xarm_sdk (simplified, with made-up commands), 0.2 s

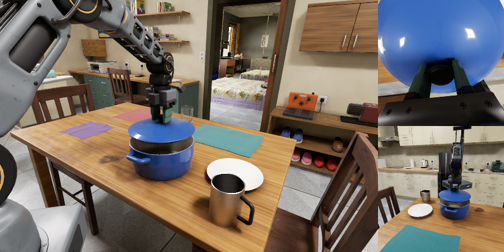R 483 -306 959, -1 0 -100, -70 -71 1, 41. Camera -204 -248 1191, 91 -21 -36, -22 -98 2
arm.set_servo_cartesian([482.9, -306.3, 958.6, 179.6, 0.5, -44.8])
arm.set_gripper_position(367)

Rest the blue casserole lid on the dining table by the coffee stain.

arm.set_servo_cartesian([482.6, -306.1, 961.8, 179.6, 0.3, -44.7])
arm.set_gripper_position(280)
